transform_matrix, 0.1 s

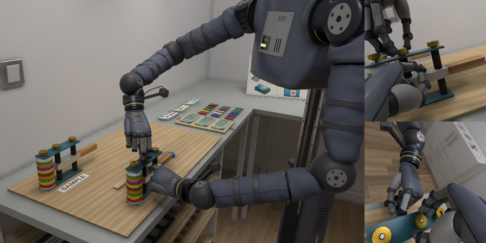R 471 -76 995, 1 -1 -100, -3 100 -1, 29, tips 15 25 124, 24 68 125, 6 69 125, -10 40 66, -22 39 59. L 416 -58 893, 3 -68 -73, -64 54 -54, 0, tips 33 -78 94, 29 -110 121, 6 -40 64, -10 -37 59, -22 -38 54. Camera 623 767 1423, -29 -89 -35, -96 29 4
right matrix: -1.000 -0.030 0.006 0.471 -0.030 1.000 -0.009 -0.076 -0.006 -0.009 -1.000 0.995; gripper: 0.029; thumb: 0.015 0.025 0.124; index: 0.024 0.068 0.125; middle: 0.006 0.069 0.125; ring: -0.010 0.040 0.066; little: -0.022 0.039 0.059
left matrix: -0.765 -0.643 0.033 0.416 -0.486 0.543 -0.685 -0.058 0.422 -0.540 -0.728 0.893; gripper: 0.000; thumb: 0.033 -0.078 0.094; index: 0.029 -0.110 0.121; middle: 0.006 -0.040 0.064; ring: -0.010 -0.037 0.059; little: -0.022 -0.038 0.054

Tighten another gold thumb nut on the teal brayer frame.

right matrix: -0.889 -0.457 0.001 0.472 -0.457 0.889 -0.002 -0.076 0.000 -0.002 -1.000 0.995; gripper: 0.028; middle: 0.006 0.068 0.125; little: -0.021 0.039 0.060
left matrix: -0.756 -0.655 0.015 0.414 -0.500 0.562 -0.659 -0.056 0.423 -0.506 -0.752 0.881; index: 0.023 -0.086 0.127; little: -0.022 -0.037 0.055
